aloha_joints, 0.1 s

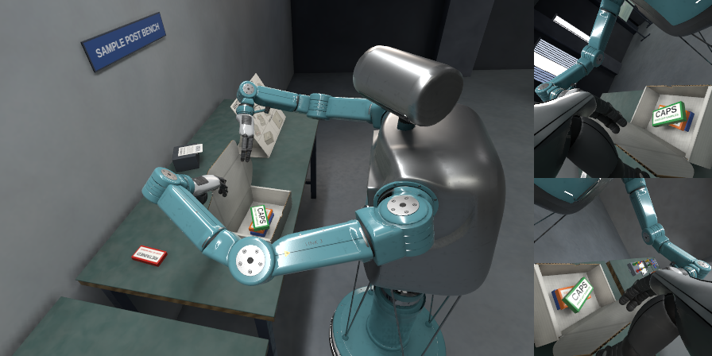R joints 86 26 -52 61 109 -92 -84, 585 -126 1020, 16 26 -95, -41 90 18, 68, tips 15 5 125, 21 88 125, 4 88 125. L joints 86 28 -51 61 109 -92 -84, 584 137 1020, 17 -26 -95, 40 90 -18, 69, tips 15 -5 125, 21 -89 126, 4 -88 125. Torso joints 256. Base. Camera 164 693 1604, 31 -73 -61, -94 -32 -10
[1.497, 0.482, -0.887, 1.068, 1.898, -1.611, -1.463, 0.71, 0.015, -0.005, 0.125, 0.021, -0.089, 0.126, 0.004, -0.088, 0.125, 1.506, 0.460, -0.904, 1.056, 1.901, -1.602, -1.462, 0.71, 0.015, 0.005, 0.125, 0.021, 0.088, 0.125, 0.004, 0.088, 0.125, 0.256, 0.000, 0.000, 0.000]

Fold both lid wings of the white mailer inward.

[1.435, 0.540, -0.902, 1.210, 1.870, -1.487, -1.353, 0.72, 0.015, -0.005, 0.125, 0.021, -0.089, 0.126, 0.004, -0.088, 0.125, 1.450, 0.522, -0.934, 1.204, 1.879, -1.469, -1.347, 0.71, 0.015, 0.005, 0.125, 0.021, 0.088, 0.125, 0.004, 0.089, 0.125, 0.256, 0.000, 0.000, 0.000]
